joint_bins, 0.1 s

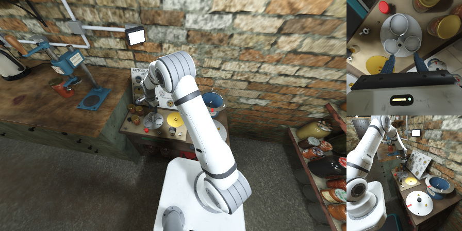R joints -45 46 91 0 43 78, 482 417 119, 0 0 -100, 54 84 0, 49. Torso joints 478. Camera -5 165 789, 57 12 -82, 21 -98 0

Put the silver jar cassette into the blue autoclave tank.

126 127 131 128 127 130 115 128
